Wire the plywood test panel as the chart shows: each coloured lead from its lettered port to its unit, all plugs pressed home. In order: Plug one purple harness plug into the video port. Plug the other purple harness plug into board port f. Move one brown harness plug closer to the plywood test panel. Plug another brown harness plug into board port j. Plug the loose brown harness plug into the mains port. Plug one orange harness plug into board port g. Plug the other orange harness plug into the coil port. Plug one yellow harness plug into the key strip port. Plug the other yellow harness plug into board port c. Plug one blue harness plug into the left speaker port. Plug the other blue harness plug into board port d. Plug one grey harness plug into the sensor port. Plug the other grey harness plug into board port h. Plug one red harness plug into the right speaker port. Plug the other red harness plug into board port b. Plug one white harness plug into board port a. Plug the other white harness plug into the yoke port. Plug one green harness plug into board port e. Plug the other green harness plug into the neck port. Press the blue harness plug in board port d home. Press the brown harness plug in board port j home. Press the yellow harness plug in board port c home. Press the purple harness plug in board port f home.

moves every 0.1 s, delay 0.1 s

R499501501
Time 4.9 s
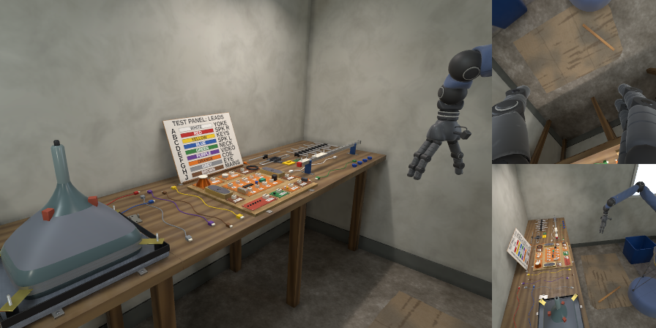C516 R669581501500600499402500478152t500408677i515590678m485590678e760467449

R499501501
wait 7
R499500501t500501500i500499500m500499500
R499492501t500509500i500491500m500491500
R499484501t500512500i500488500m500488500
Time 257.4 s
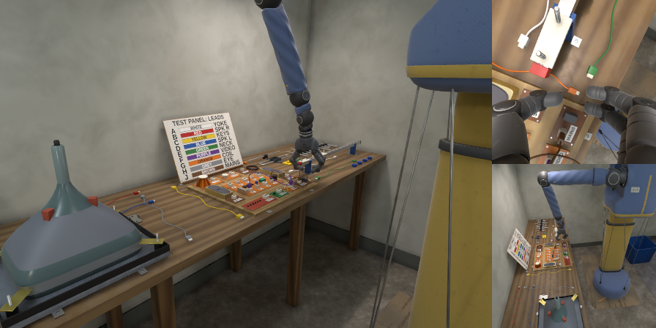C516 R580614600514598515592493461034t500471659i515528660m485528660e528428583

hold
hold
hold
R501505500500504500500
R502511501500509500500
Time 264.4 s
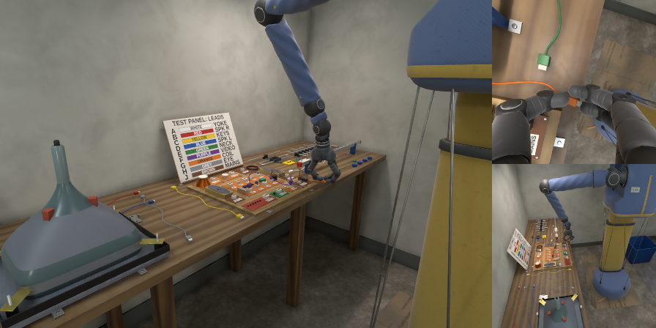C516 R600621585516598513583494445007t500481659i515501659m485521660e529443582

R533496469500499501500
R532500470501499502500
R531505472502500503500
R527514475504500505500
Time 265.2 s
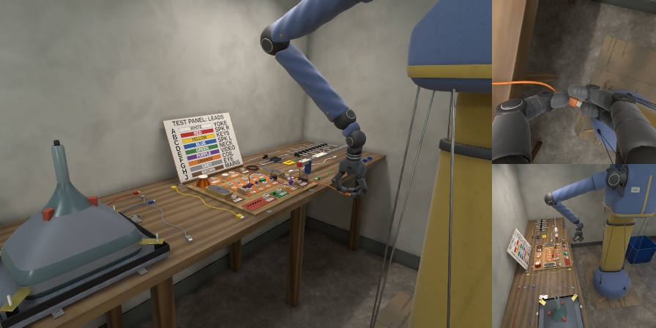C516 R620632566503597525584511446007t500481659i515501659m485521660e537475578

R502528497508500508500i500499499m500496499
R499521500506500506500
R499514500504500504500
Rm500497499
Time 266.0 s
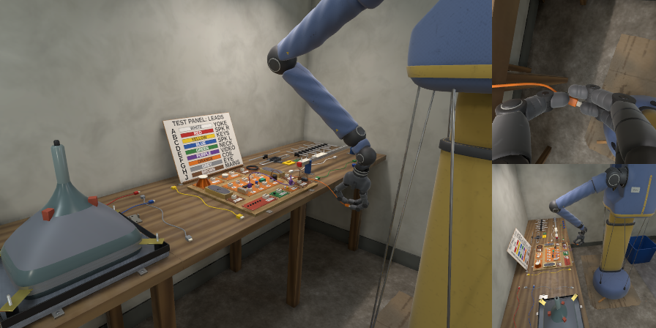C516 R620641566494594533582524448007t500481659i515501659m485521660e542487575

Rt500501500m500499500
Rt500499500m500501500
Rt500498500i500502500m500502500
Rt500496500i500504500m500504500
Rt500495500i500508500m500505500
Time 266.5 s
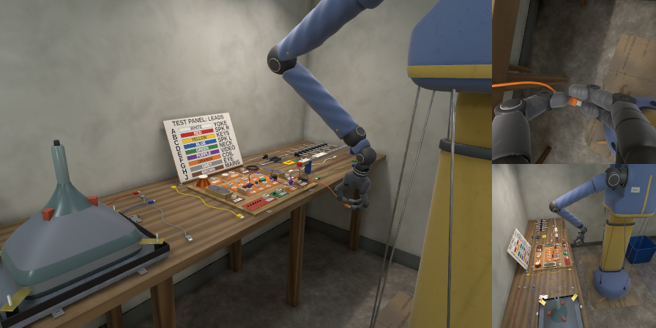C516 R620641566494594533582524448011t500479659i515502659m485523660e542487575

Rt500488501i500521500m500512501
Rt500492500m500508499
Ri500518501m500504499
Rt500500499m500497499
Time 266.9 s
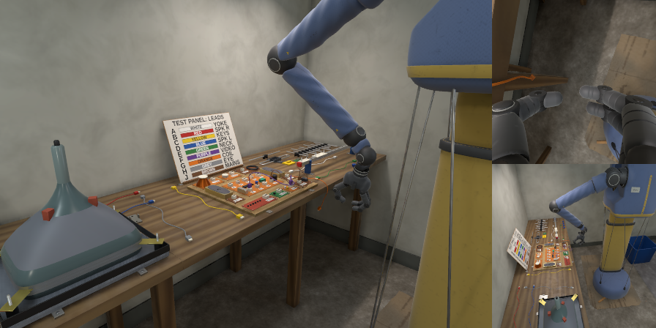C516 R620641566494594533582524448035t500469659i515522660m485532660e542487575

Ri500506500
Ri500503500
hold
hold
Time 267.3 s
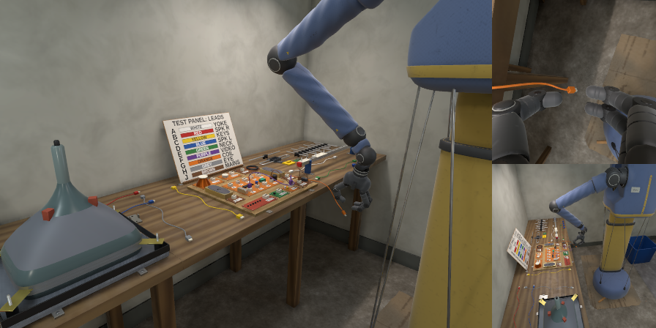C516 R620641566494594533582524448036t500470658i515528660m485529660e542487575

hold
hold
hold
hold
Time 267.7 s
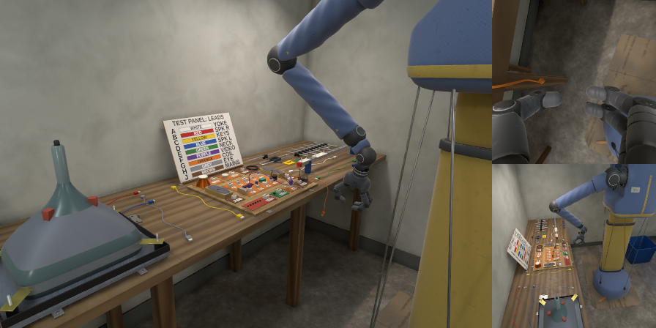C516 R620641566494594533582524448036t500470658i515528660m485529660e542487575

hold
Rt500496504i500504504m500504504
Rt500482515i500520515m500519515
Rt500458520i500542519m500542519
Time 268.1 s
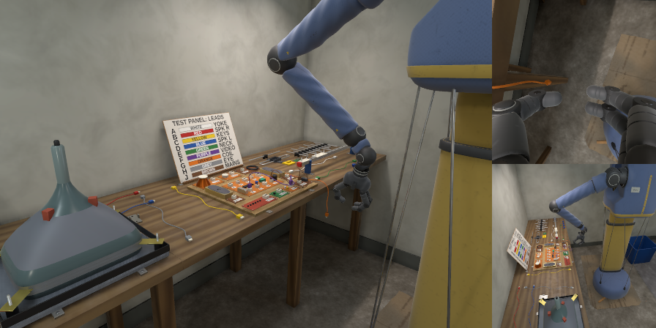C516 R620641566494594533582524448048t500464664i515535666m485535666e542487575

Rt500447513i500553513m500552513
Rt500463504i500536504m500536504
Rt500479497
Rt500491498i500508498m500509498
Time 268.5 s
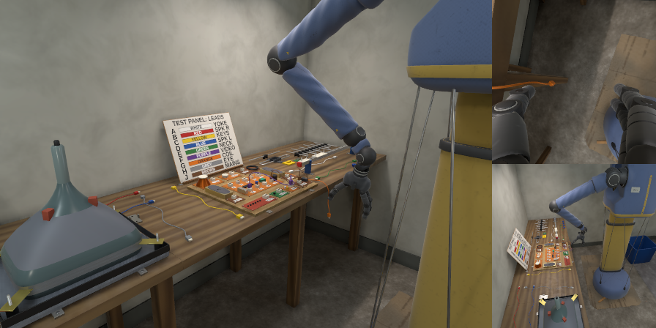C516 R620641566494594533582524448148t500413678i515584679m485584679e542487575

Rm500506499
hold
hold
hold
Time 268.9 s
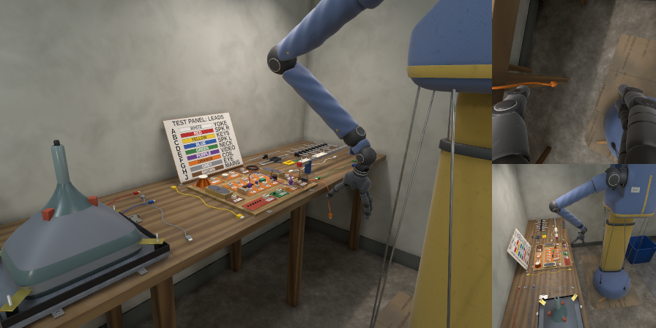C516 R620641566494594533582524448152t500408677i515590678m485591678e542487575

R500499500500503502500
R500498500500508504500t500505500i500496500m500496500
R501495499499515506500t500512500i500488500m500488500
R500492498498521508500t500511500i500488500m500488500
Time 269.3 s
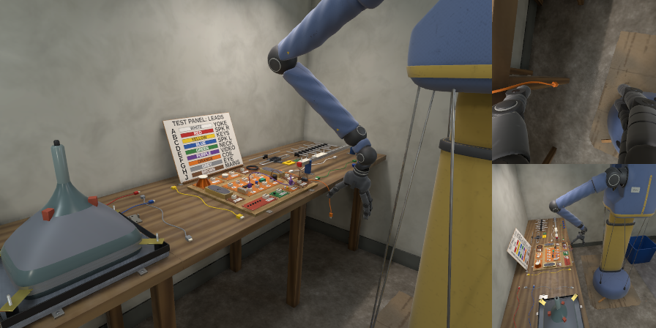C516 R620640566493594534574527439148t500414677i515584678m485585679e543487576

R501489499498527511500t500510500i500489500m500489500
R501488500498531513500t500508500i500489500m500489500
R501488500497532513500t500506500i500489500m500489500
R500488500497532513500t500506500i500489500m500489500
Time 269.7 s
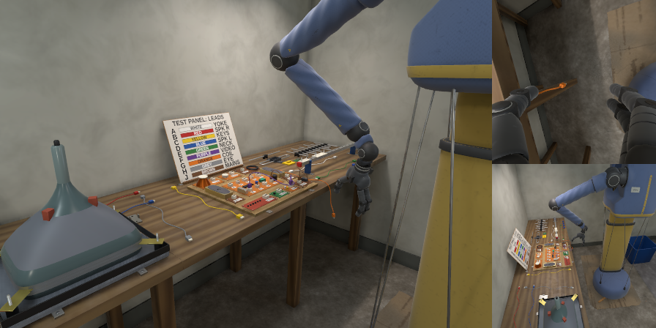C516 R620635566492594534537535414121t500426677i515569678m485570679e545483580

R499488499497533514500t500506500i500489500m500489500e502491506
R499488500497533514500t500507500i500489500m500489500
R496490500496532514500t500508500i500489500m500489500
R494490501496532513500t500509500i500488500m500489500
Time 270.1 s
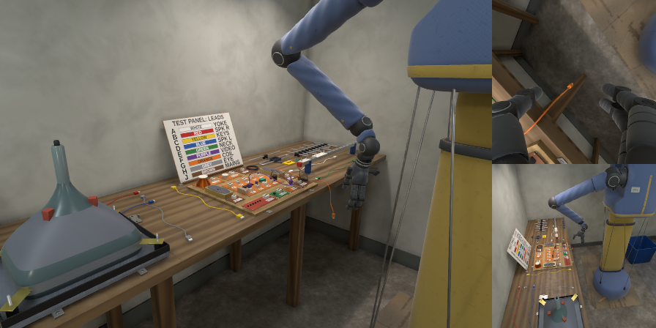C516 R619630566490593534486533407100t500433677i515556678m485557678e547480582

R492491502496532513500t500509500i500488500m500489500
R490492502496532514500t500509500i500488500m500488500
R490492502496532514500t500509500i500488500m500488500
R489492502496532513500t500509500i500488500m500488500
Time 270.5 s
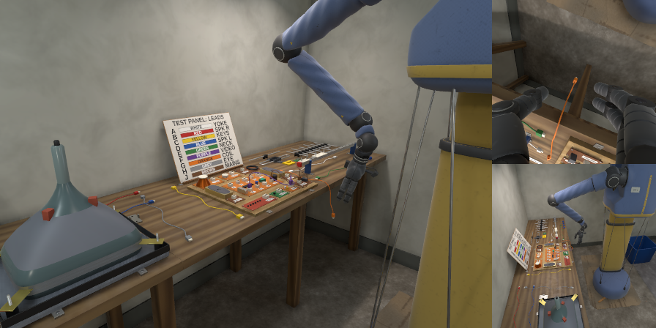C516 R615626567488593534439520423075t500445677i515542678m485543678e548475585

R489491502495532513500t500509500i500488500m500487500
R490492502495531513500t500511500i500494500m500489500e495487502
R491493502496528513500t500512500i500494500m500494500
R492494502496524511500t500512500i500496500m500496500
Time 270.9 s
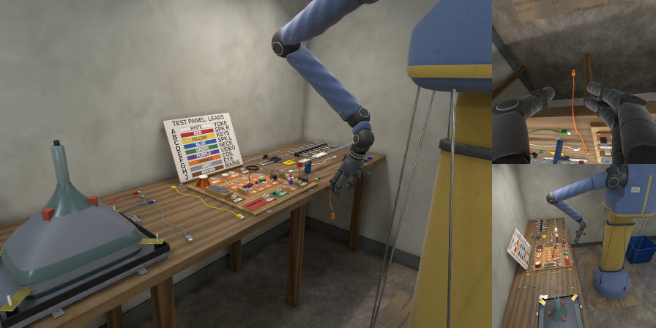C516 R611623569486593534410502457051t500457677i515532678m485530679e547470586

R494495501497518508500t500513500
R497497500498511505500t500503499i500496499m500497499
R499500499499505502500t500504499i500499500m500499500
Rt500503500
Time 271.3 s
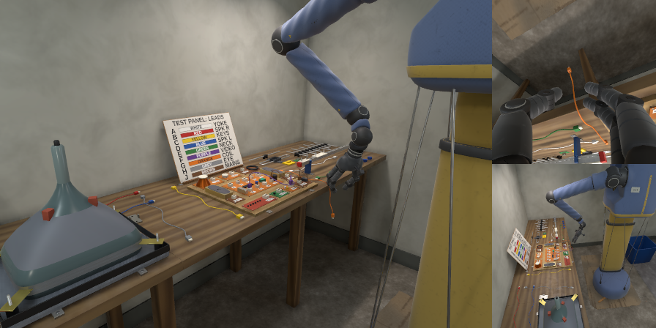C516 R609621569485593534403493475038t500466677i515527678m485527678e546468587

Rt500504500m500501500
hold
hold
hold
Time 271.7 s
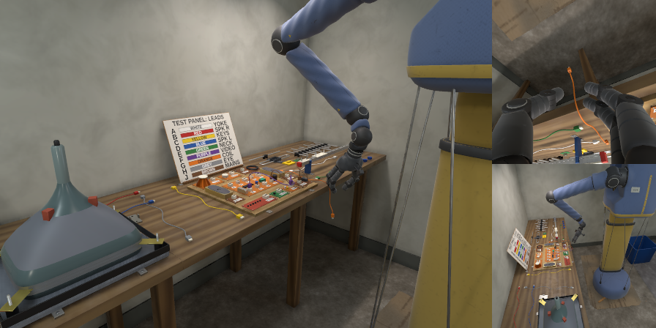C516 R609622569485593534403494475035t500470677i515528678m485528678e546468587

R501500498
hold
hold
hold
R501505500501499500500
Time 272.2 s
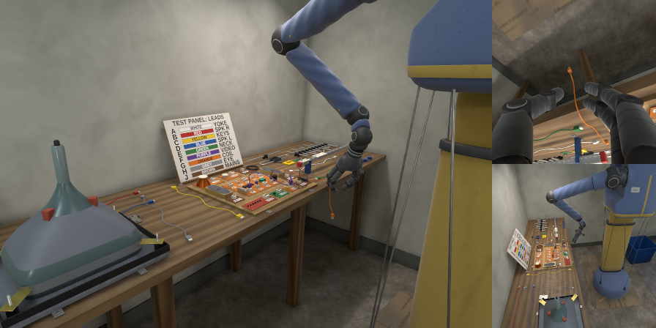C516 R609621569485593534403494475035t500470677i515528678m485528678e546468587

R502510501502499501500
R504519502503498502500
R506527504504496502500
R508535505504495502500
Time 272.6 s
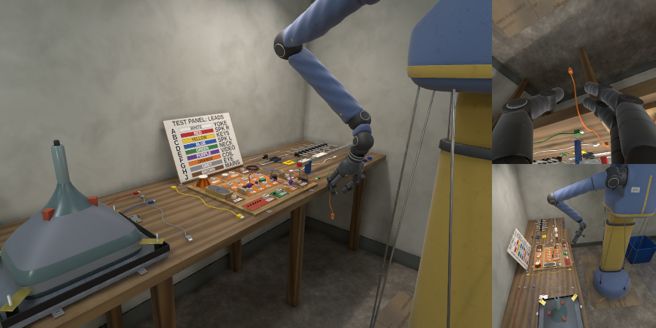C516 R611629570482591537404493471035t500470677i515528678m485528678e551476586

R507540506505495503500
R505540508505495502500e518534491
R502536509505496502500e513527491
R498529509504497501500
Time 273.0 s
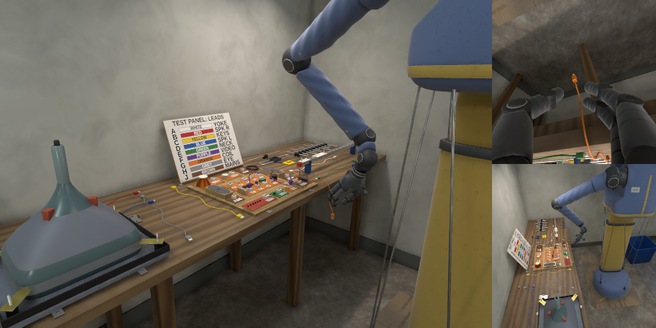C516 R612645574476588541407492464035t500470677i515528678m485528678e559490583

R496521508
R495514506501499500500
R496507504
R498503502
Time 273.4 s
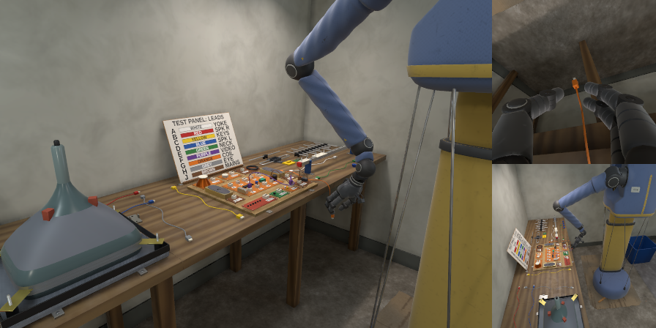C516 R611651577475587542408492462035t500470677i515528678m485528678e561493582

hold
hold
R501500499
Rt500505500i500495500m500496500
R499503501m500495500
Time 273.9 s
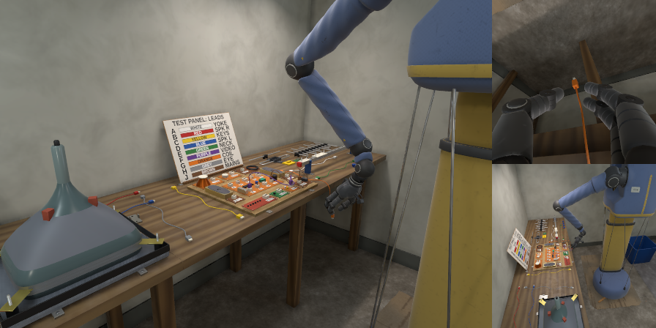C516 R611652577475587542408492462033t500471677i515527678m485528678e561493582

R497507504500501500500t500505500i500495500m500495500
R495512506t500502499i500498499m500498499
R494514507t500506498i500495499m500496499
R495512505t500503499i500498499m500498499
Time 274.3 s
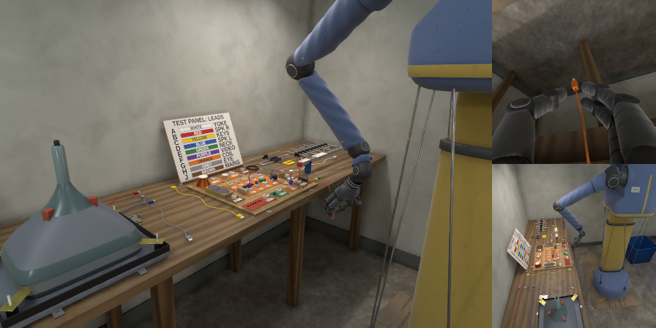C516 R609656580476587542407492463023t500477676i515522678m485523677e562494582

R497508503t500506499i500496499m500496499
R499504500t500498501i500502501m500500501
Ri500502501m500501501
hold
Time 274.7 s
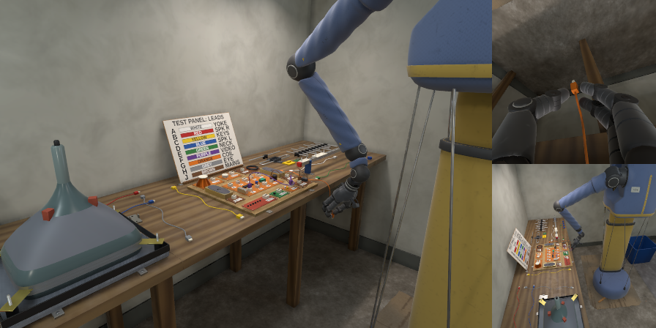C516 R608658581476587542407492463020t500478676i515521678m485521678e562494582

Rt500503500i500496500m500497500
Rt500504500m500496500
Ri500495500m500495500
Rt500504500i500495500m500496500
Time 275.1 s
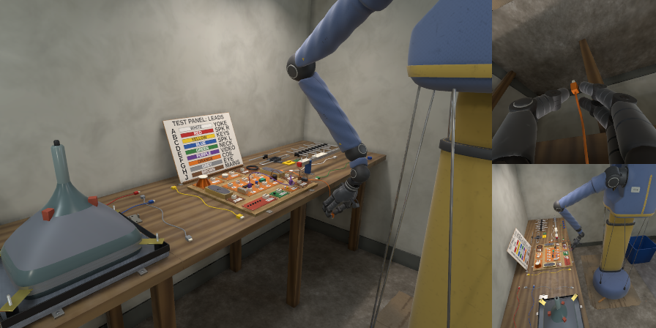C516 R608658581476587542407492463014t500481676i515518678m485518678e562494582

Rt500504500i500495500m500495500
Rt500504500i500495500m500495500
Rt500504500i500495500m500495500
Rt500504500i500495500m500495500
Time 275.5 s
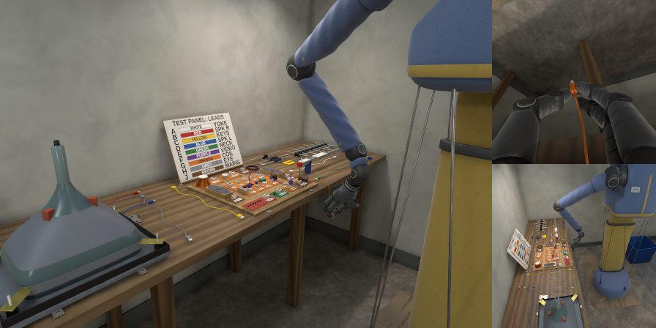C516 R608658581476587542407492463005t500485676i515513678m485513678e562494582

Rt500499500i500500499m500495500
Ri500500499m500495500
Rt500504498i500495498m500498499
Rt500510497i500492498m500496498
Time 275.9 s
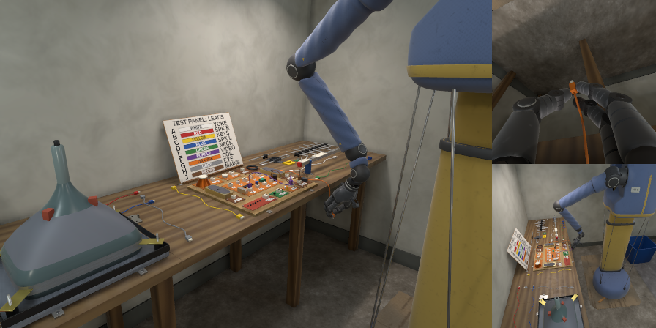C516 R608658581476587542407492463002t500485676i515512678m485507678e562494582

Rt500513495i500489496m500495496
Rt500510496
Rt500509496
Ri500488496m500498500
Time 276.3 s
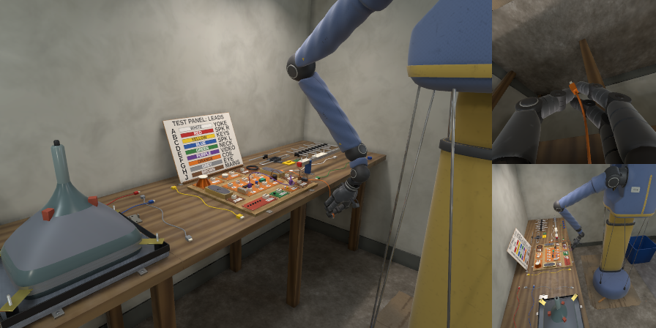C516 R608658581476587542407492463000t500489675i515513679m485504675e562494582

hold
Rt500510496i500487495
R501496498t500511496m500497499
R502490497t500511495i500486494
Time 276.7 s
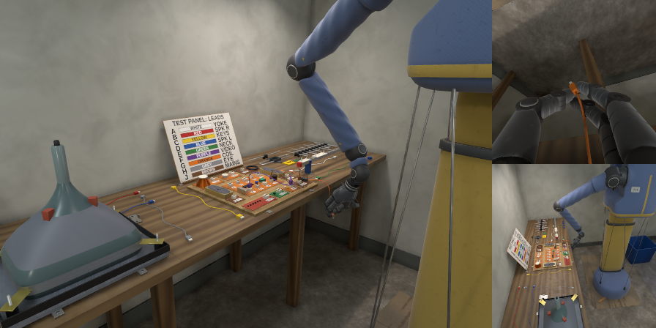C516 R608658581476587542407492463000t500489675i515513679m485503675e562494582

R504480496500498499500
R505470495501495497500e484483503
R505459495503490494500e478477503
R505451495504485491500e477472504
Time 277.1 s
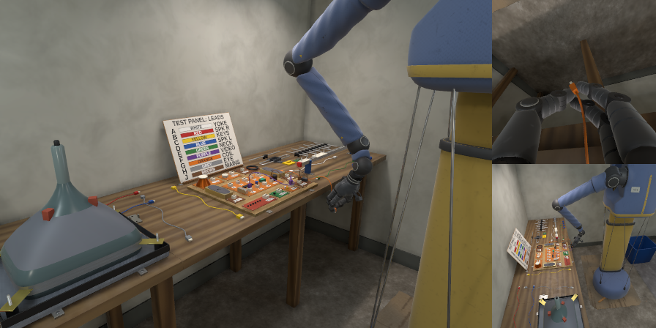C516 R610648579477588542409496459000t500489675i515513679m485503675e559490583

R502445496505480488500e474466504
R498444498504477486500e471460503
R492445501501476486500
R486447504497476487500
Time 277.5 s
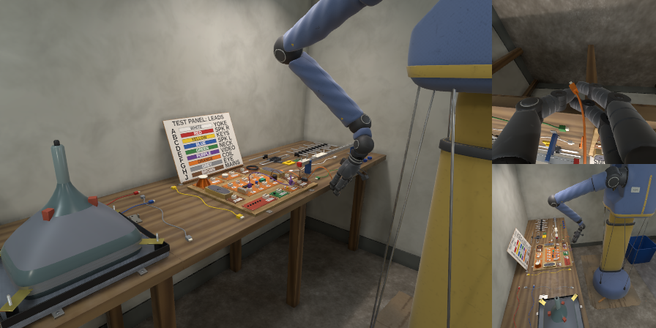C516 R609622578481590539429515432000t500489675i515513679m485503675e546472585

R480450507493477488500
R475453508490477488500
R472453509488477489500
R471452509487477490500
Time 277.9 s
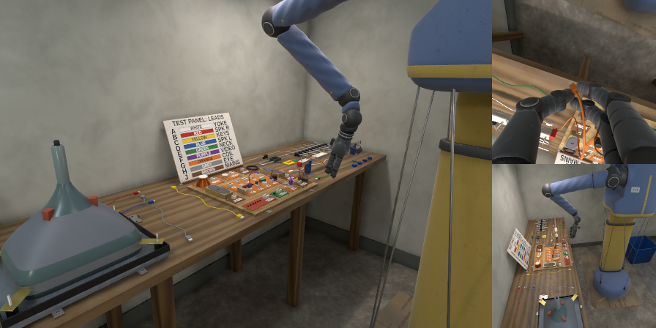C516 R600602581487596523457515411000t500489675i515513679m485503675e533443585

R471451510486477491500
R471452510486476492500
R470452510485476493500
R470452511485476494500
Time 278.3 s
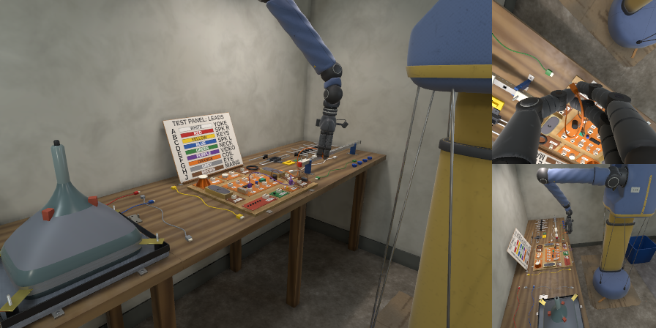C516 R588583584494600501490500400000t500490675i515513679m485503675e524413579

R471452513486476496500
R471452514488475498500
R472451516490475500500
R472450519493475502500
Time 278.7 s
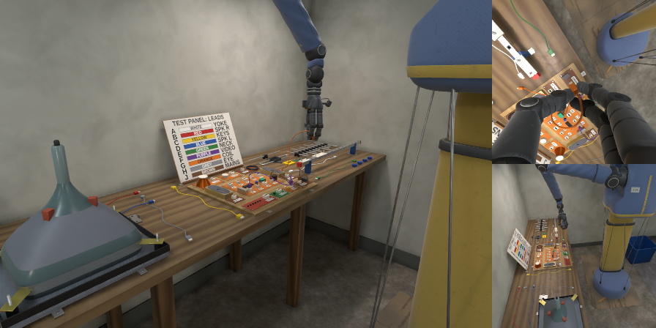C516 R576562590500599484525484404000t500490675i515513679m485503675e518391570

R473450521495475504500
R474449523496475505500
R474450523496475506500
R474450523496475506500
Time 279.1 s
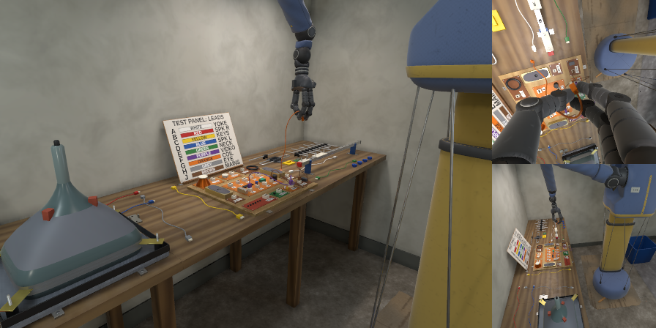C516 R564541599501598478558482420000t500490675i515513679m485503675e515377560

R474450523496475506500
R474450524497475507500
R474450523497475507500
R475450522496476507500
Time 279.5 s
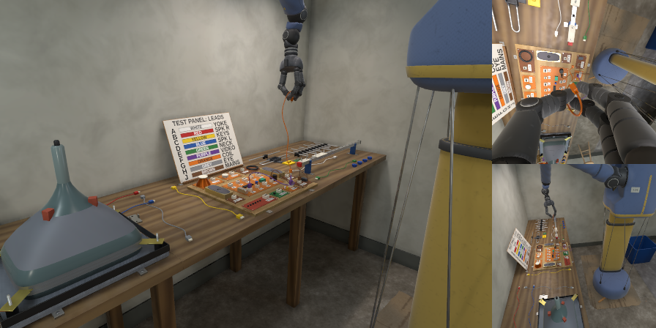C516 R553520608501597474583485447000t500490675i515513679m485503675e514367553

R477454521496478507500
R480461518497481506500
R486472513498486505500
R491482508499491503500
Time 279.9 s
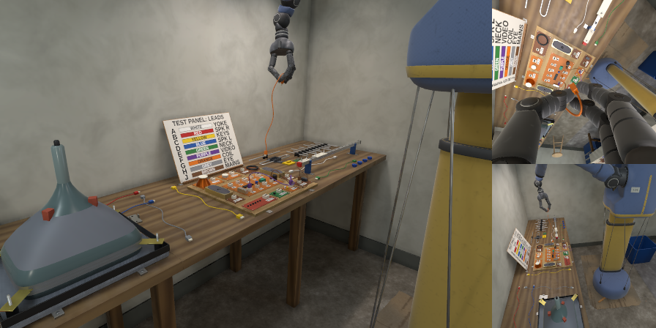C516 R545504616501596471595490472000t500490675i515513679m485503675e516361550

R496492504499495502500
R499497501
hold
hold
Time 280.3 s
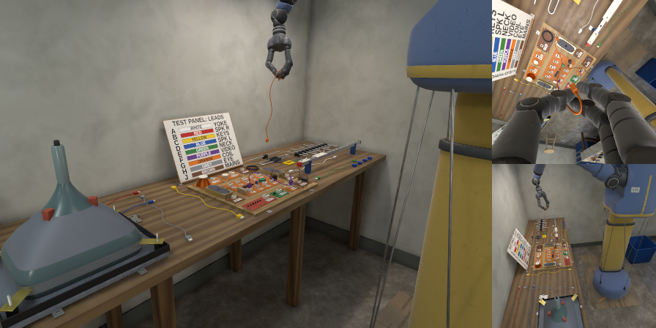C516 R543501617501595470597491476000t500490675i515513679m485503675e516360550

hold
hold
R502500500
hold
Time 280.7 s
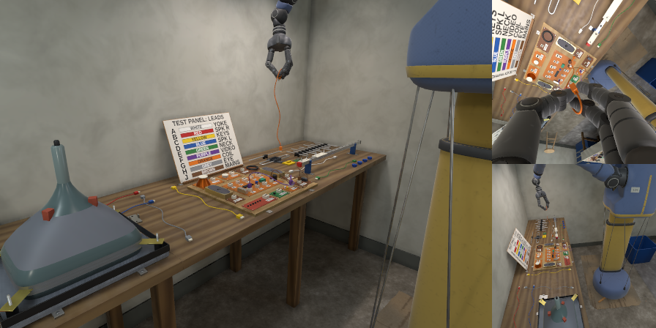C516 R543501617501595470597491476000t500490675i515513679m485503675e516360551

hold
R502500499
hold
hold
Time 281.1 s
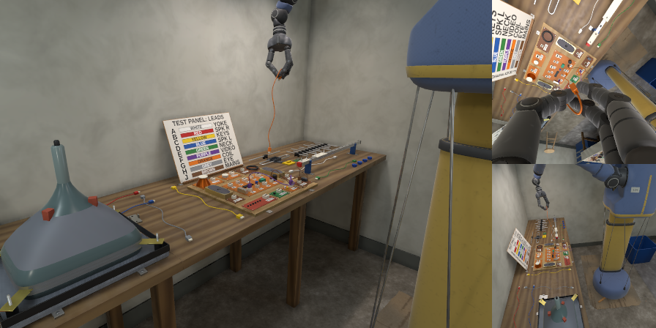C516 R544501617501595470597491476000t500490675i515513679m485503675e516360551

hold
hold
hold
R506500495499498501500t500518491i500480491m500492496
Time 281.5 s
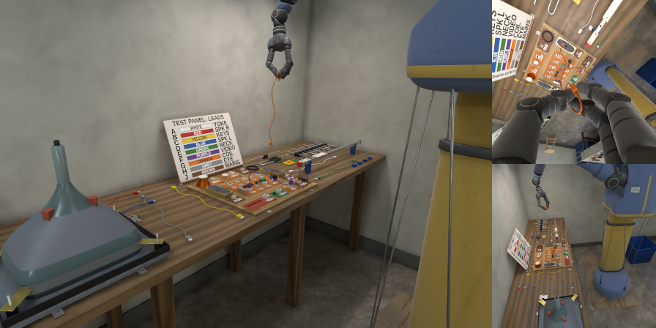C516 R544501617501595470597491476000t500490675i515513679m485503675e516360551

R511501489498496502500t500523487i500476488m500487493
R520501481497492503500t500524487i500475488e497507502
R527502473496489504500e495509501
R534502465494486505500e495511503
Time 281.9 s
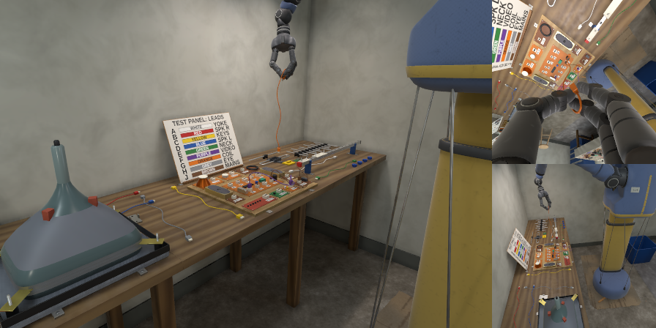C516 R549501612501595468599494484000t500491675i515513679m485501674e516361550

R539502459493484506500
R542503458493482507500e504503507
R543503457492482507500e509498510
R543503457492482508500
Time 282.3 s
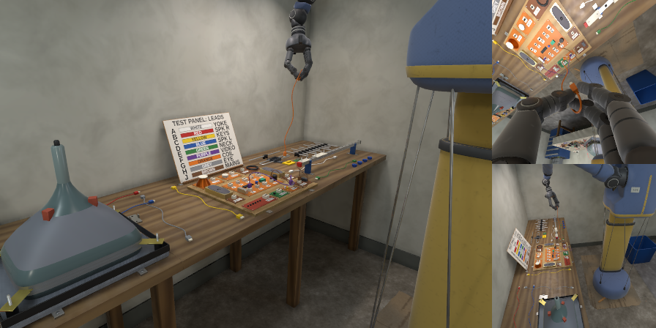C516 R566502592500591459599505511000t500491675i515513679m485501674e515362551

R543503457492483508500
R542503458492483508500
R541503458492483508500
R539506458493483509500
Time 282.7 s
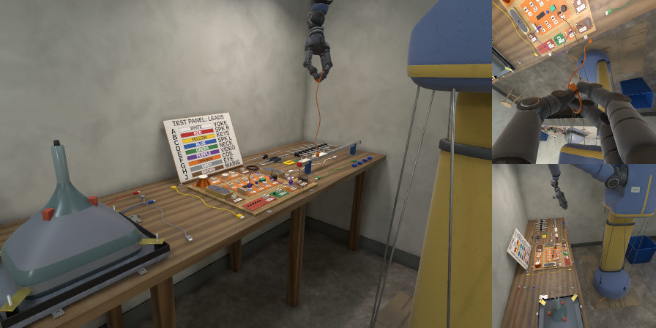C516 R581503577500587451594517531000t500491675i515513679m485501674e515366554

R536509459493484509500
R528518462495484509500
R518529466497484509500
R506540471499485509500
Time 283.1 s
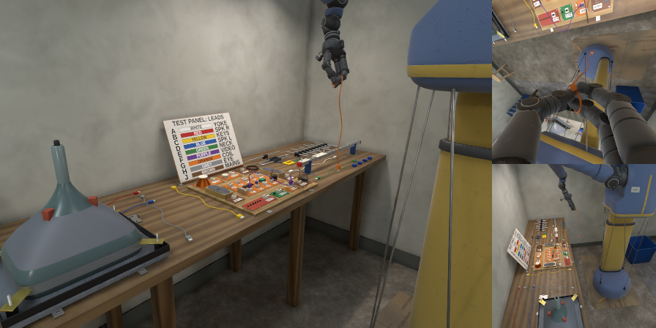C516 R594510559500583445579534551000t500491675i515513679m485501674e515377560

R497548474500486508500
R492552476502486508500
R491554476503486509500
R491553476504485509500
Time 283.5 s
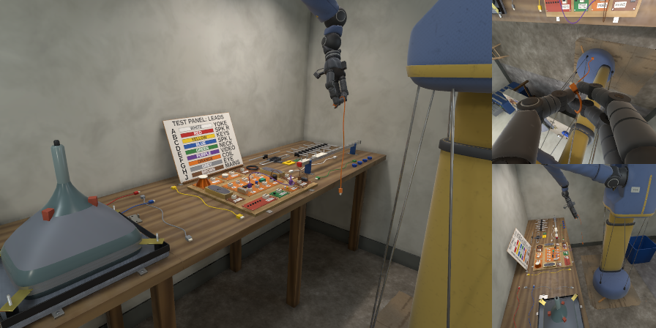C516 R592531549501584446562542566000t500491675i515513679m485501674e516386565

R491552477504485508500
R486549477504485507500
R481546475504485507500
R472539474506483505500
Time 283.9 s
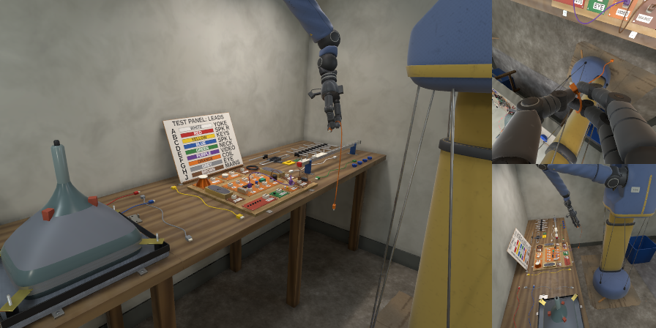C516 R586553539502586450541545579000t500491675i515513679m485501674e517393569

R466534473507482503500
R460529472507481502500
R458526472507481501500
R458523478508482500500
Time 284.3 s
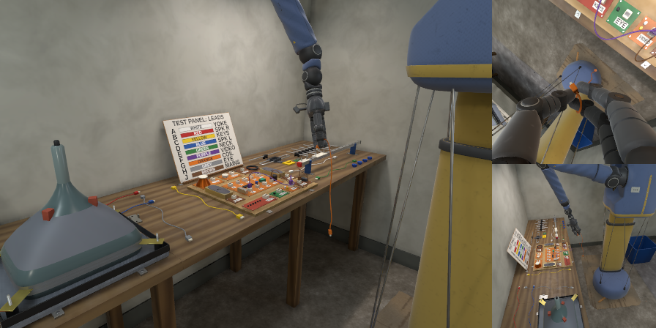C516 R570566528511590459517539590000t500491675i515513679m485501674e516389566

R460521485510483499500e492491488
R465518495513486498500
R471515504515488498500
R475512513518490498500
